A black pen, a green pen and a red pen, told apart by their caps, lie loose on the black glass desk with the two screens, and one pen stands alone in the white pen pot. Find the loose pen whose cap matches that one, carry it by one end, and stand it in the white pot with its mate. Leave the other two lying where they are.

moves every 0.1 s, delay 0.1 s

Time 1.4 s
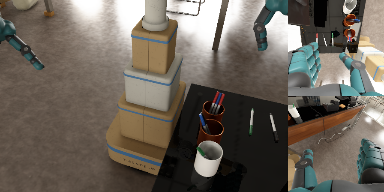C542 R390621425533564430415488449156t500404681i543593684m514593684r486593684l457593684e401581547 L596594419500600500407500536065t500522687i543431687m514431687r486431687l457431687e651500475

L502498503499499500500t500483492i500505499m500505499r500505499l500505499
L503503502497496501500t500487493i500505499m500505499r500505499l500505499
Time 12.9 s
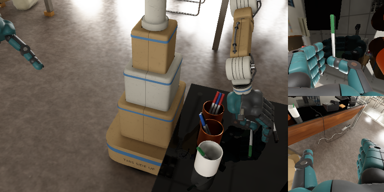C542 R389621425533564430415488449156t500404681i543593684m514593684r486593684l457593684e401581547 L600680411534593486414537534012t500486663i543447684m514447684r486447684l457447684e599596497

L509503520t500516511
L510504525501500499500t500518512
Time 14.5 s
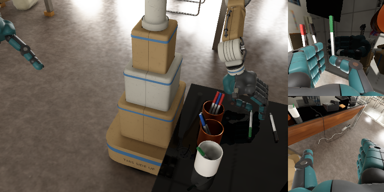C542 R389621425533564430415488449156t500404681i543593684m514593684r486593684l457593684e401581547 L603676434541590484417544533018t500492667i543447684m514447684r486447684l457447684e599596522

Lt500498499
hold
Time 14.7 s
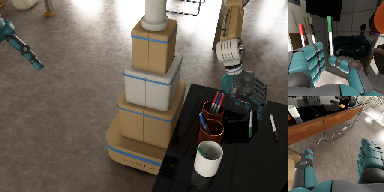C542 R389621425533564430415488449156t500404681i543593684m514593684r486593684l457593684e401581547 L602676434541590484417544533017t500491666i543447684m514447684r486447684l457447684e598596522

hold
L500501500500501500500
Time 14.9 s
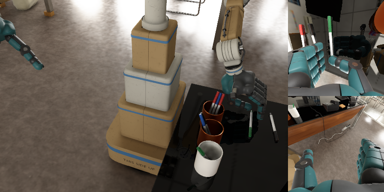C542 R390621425533564430415488449156t500404681i543593684m514593684r486593684l457593684e401581547 L602676434541590484417544533016t500490666i543447684m514447684r486447684l457447684e598596522

L499504498500502500500
L498507497500502500500
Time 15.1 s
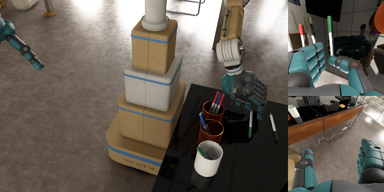C542 R389621425533564430415488449156t500404681i543593684m514593684r486593684l457593684e401581547 L602677434541590484417544534016t500489666i543447684m514447684r486447684l457447684e598596522

L498508498499502500500
L500507500499502500500
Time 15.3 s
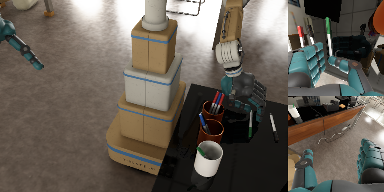C542 R390621425533564430415488449156t500404681i543593684m514593684r486593684l457593684e401581547 L602679433541590483417544535016t500489666i543447684m514447684r486447684l457447684e597596521

L501505501
hold
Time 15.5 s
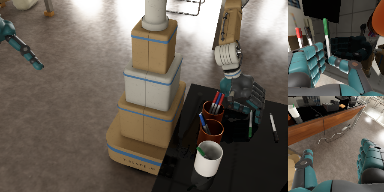C542 R389621425533564430415488449156t500404681i543593684m514593684r486593684l457593684e401581547 L601680433541590482418544536016t500489666i543447684m514447684r486447684l457447684e596597521

L500500500500500500500
hold
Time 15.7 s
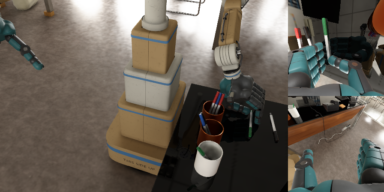C542 R390621425533564430415488449156t500404681i543593684m514593684r486593684l457593684e401581547 L601681433541590482418544536016t500489665i543447684m514447684r486447684l457447684e596597521

hold
Li500506500m500506500r500506500l500506500
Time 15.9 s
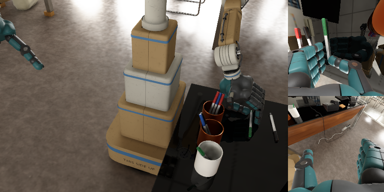C542 R389621425533564430415488449156t500404681i543593684m514593684r486593684l457593684e401581547 L601681433541590482418545536016t500489665i543447684m514447684r486447684l457447684e596597521

Li500511501m500511501r500511501l500511501
Li500510501m500510501r500510501l500510501
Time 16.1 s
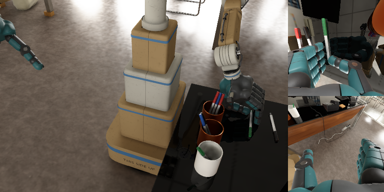C542 R389621425533564430415488449156t500404681i543593684m514593684r486593684l457593684e401581547 L601681433541590482418545536013t500489665i543450684m514450684r486450684l457450684e596597521

Lt500501501i500510501m500510501r500510501l500510501
Li500510500m500510500r500510500l500510500
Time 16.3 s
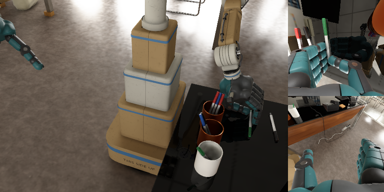C542 R390621425533564430415488449156t500404681i543593684m514593684r486593684l457593684e401581547 L601681433541590482418545536006t500489665i543457685m514457685r486457685l457457685e596597521

Li500511500m500511500r500511500l500511500
Li500512499m500512499r500512499l500512499
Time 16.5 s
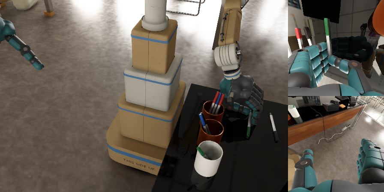C542 R390621425533564430415488449156t500404681i543593684m514593684r486593684l457593684e401581547 L602681433541589482418545536002t500489666i543462685m514462685r486462685l457462685e596597521

Lt500500499i500513498m500513498r500513498l500513498
Li500514497m500514497r500514497l500514497
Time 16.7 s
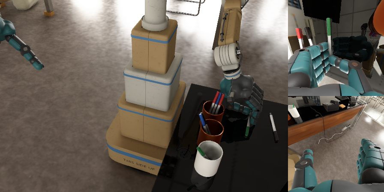C542 R389621425533564430415488449156t500404681i543593684m514593684r486593684l457593684e401581547 L602680432542589482419546537000t500491667i543466685m514466685r486466685l457466685e596597521

L499503502t500496497i500514497m500514497r500514497l500514497
Lt500493494i500514496m500514496r500514496l500514496
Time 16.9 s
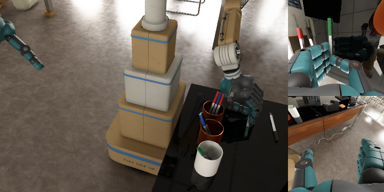C542 R389621425533564430415488449156t500404681i543593684m514593684r486593684l457593684e401581547 L602680432542589481419546537000t500493668i543470684m514470684r486470684l457470684e596597521

Lt500489491i500514496m500514496r500514496l500514496
L499503502t500485489
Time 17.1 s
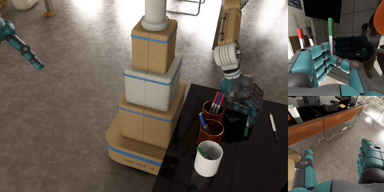C542 R389621425533564430415488449156t500404681i543593684m514593684r486593684l457593684e401581547 L602680432542589481419546536000t500494668i543471684m514471684r486471684l457471684e596597521

L499499502t500484488i500513497m500513497r500513497l500513497
L499492502
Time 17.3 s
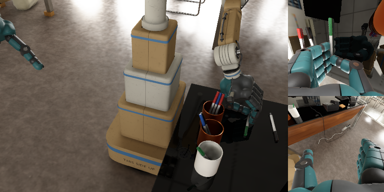C542 R389621425533564430415488449156t500404681i543593684m514593684r486593684l457593684e401581547 L602680432542589482419546537000t500494668i543471684m514471684r486471684l457471684e596597521

L500484502t500493496i500509499m500509499r500509499l500509499
L501479501t500489493i500510499m500510499r500510499l500510499
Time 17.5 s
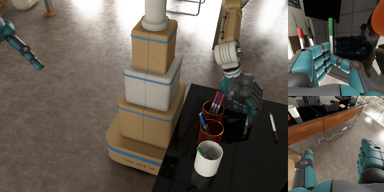C542 R389621425533564430415488449156t500404681i543593684m514593684r486593684l457593684e401581547 L601678433541589482418545536000t500494668i543472684m514472684r486472684l457472684e596597521

L502480501t500484490i500511498m500511498r500511498l500511498
L501483500t500483488i500513497m500513497r500513497l500513497
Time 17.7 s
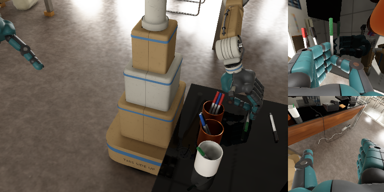C542 R390621425533564430415488449156t500404681i543593684m514593684r486593684l457593684e401581547 L601673433541589482418545536000t500495669i543473685m514473685r486473685l457473685e598596522

L500490500t500482487i500514496m500514496r500514496l500514496
Lt500481485
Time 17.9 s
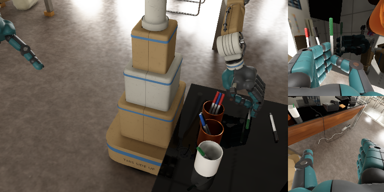C542 R390621425533564430415488449156t500404681i543593684m514593684r486593684l457593684e401581547 L601670433540590482418544536000t500495670i543473685m514473685r486473685l457473685e599595523

hold
hold
L501491500500501499500
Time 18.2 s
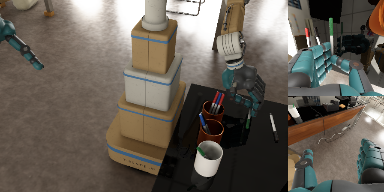C542 R390621425533564430415488449156t500404681i543593684m514593684r486593684l457593684e401581547 L601670433541590482418544536000t500495670i543473685m514473685r486473685l457473685e599595523

L500480498500502499500
L498470495500504498500
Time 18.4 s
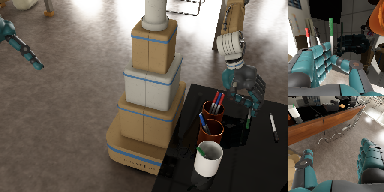C542 R390621425533564430415488449156t500404681i543593684m514593684r486593684l457593684e401581547 L601669433541589482419545537000t500495670i543473685m514473685r486473685l457473685e599595523

L496464490501507495500
L493460482501512492500
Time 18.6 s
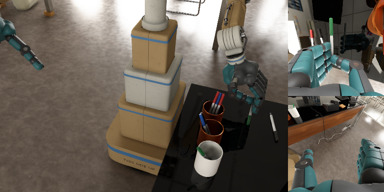C542 R390621425533564430415488449156t500404681i543593684m514593684r486593684l457593684e401581547 L601662431542589480420546539000t500495670i543473685m514473685r486473685l457473685e600595523

L490458476501517489500
L489460471501521487500
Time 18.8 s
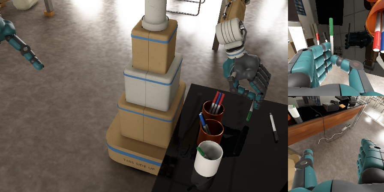C542 R390621425533564430415488449156t500404681i543593684m514593684r486593684l457593684e401581547 L599654428545587477427550546000t500495670i543473685m514473685r486473685l457473685e599596521

L488464469501523485500
L487469468501523485500
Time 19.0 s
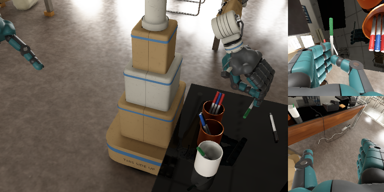C542 R389621425533564430415488449156t500404681i543593684m514593684r486593684l457593684e401581547 L597645421548582470440556558000t500495670i543473685m514473685r486473685l457473685e595597518

L487472468501523485500
L487475468501524485500
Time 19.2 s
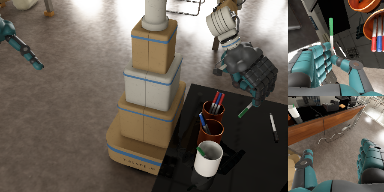C542 R389621425533564430415488449156t500404681i543593684m514593684r486593684l457593684e401581547 L594638414551577462458561567000t500495670i543473685m514473685r486473685l457473685e590599515

L488478469501524485500
L488480469500523485500
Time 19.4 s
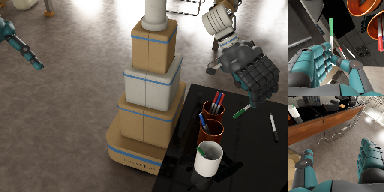C542 R389621425533564430415488449156t500404681i543593684m514593684r486593684l457593684e401581547 L591632406552572454478563574000t500495670i543473685m514473685r486473685l457473685e586600513

L488482469500523485500
L488484468500524486500
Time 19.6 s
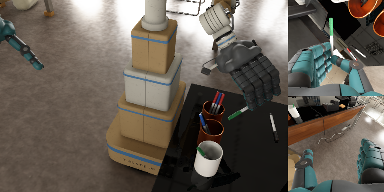C542 R389621425533564430415488449156t500404681i543593684m514593684r486593684l457593684e401581547 L588628399551566445499564577000t500495670i543473685m514473685r486473685l457473685e584600511

L488486469501524486500
L488487470501524486500
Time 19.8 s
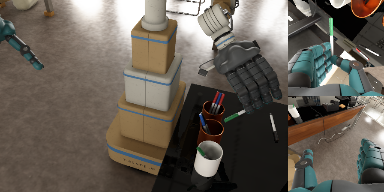C542 R389621425533564430415488449156t500404681i543593684m514593684r486593684l457593684e401581547 L585624392547561437521562576000t500495670i543473685m514473685r486473685l457473685e583600509

L488488469500524486500
L489491469501524486500
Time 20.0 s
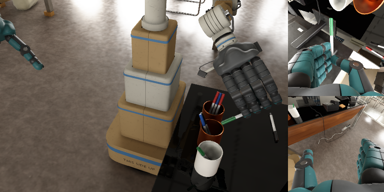C542 R389621425533564430415488449156t500404681i543593684m514593684r486593684l457593684e401581548 L582622384542557429541558571000t500495670i543473685m514473685r486473685l457473685e585600507

L489492470501524486500
L488494470501524487500
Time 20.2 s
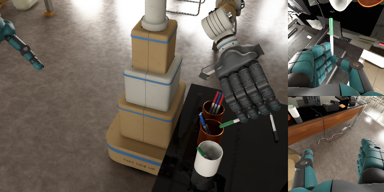C542 R389621425533564430415488449156t500404681i543593684m514593684r486593684l457593684e400581548 L579620377534554423559551562000t500495670i543473685m514473685r486473685l457473685e588599503

L488497471501524487500
L488500471501525486500
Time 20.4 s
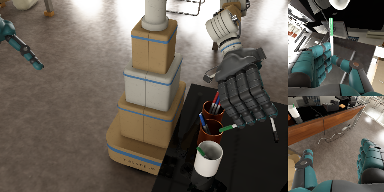C542 R389621425533564430415488449156t500404681i543593684m514593684r486593684l457593684e400581548 L575618370526551418575543551000t500495670i543473685m514473685r486473685l457473685e591598500

L488504473501524487500
L489511477501522489500
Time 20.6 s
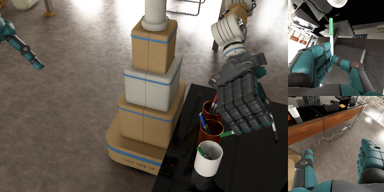C542 R390621425533564430415488449156t500404681i543593684m514593684r486593684l457593684e400581548 L572618363516550415587533536000t500495670i543473685m514473685r486473685l457473685e595597495

L490516483501518490500
L494519492500512494500
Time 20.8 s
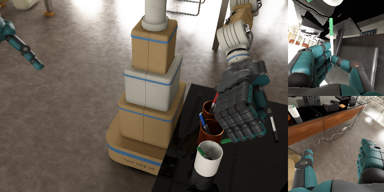C542 R390621425533564430415488449156t500404681i543593684m514593684r486593684l457593684e401581548 L569621358506550413595524521000t500495670i543473685m514473685r486473685l457473685e598595491

L496517499500507498500
L499511503
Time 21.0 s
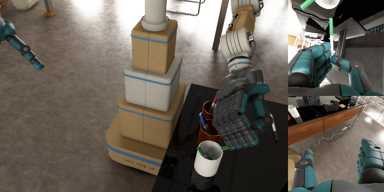C542 R390621425533564430415488449156t500404681i543593684m514593684r486593684l457593684e400581548 L567625355501549413598518511000t500495670i543473685m514473685r486473685l457473685e598595490

L500503503
hold
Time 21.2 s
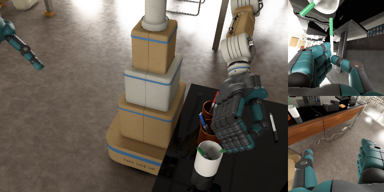C542 R390621425533564430415488449156t500404681i543593684m514593684r486593684l457593684e400581548 L567628355499549413598518509000t500495670i543473685m514473685r486473685l457473685e598595491

hold
L500505503
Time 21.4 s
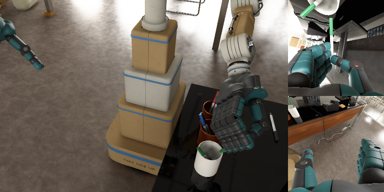C542 R390621425533564430415488449156t500404681i543593684m514593684r486593684l457593684e400581548 L567628356499550413598518509000t500495670i543473685m514473685r486473685l457473685e598595491

L499511507
L499515511500499500500
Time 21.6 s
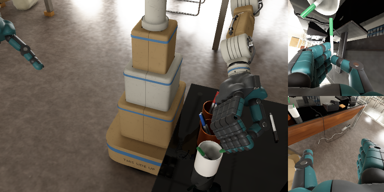C542 R390621425533564430415488449156t500404681i543593684m514593684r486593684l457593684e400581548 L567629356499550413598518509000t500495670i543473685m514473685r486473685l457473685e597595491

L498516512500499501500
L498518512500498501500
